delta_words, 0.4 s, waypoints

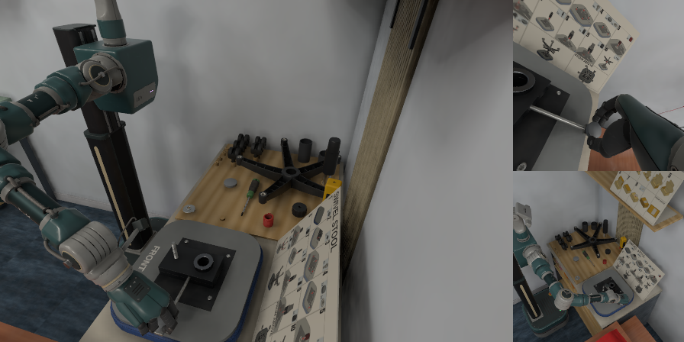R -190 606 310, 4 100 -2, 90 -4 -43, 26, tips 16 25 125, 24 66 126, 6 66 126, -10 43 55, -22 42 51. Base. Camera 1429, 1 57 82, 100 -2 0

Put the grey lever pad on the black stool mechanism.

R down 6 close 15t500510498i499495499m500496499r500499500l500500500 B500500500
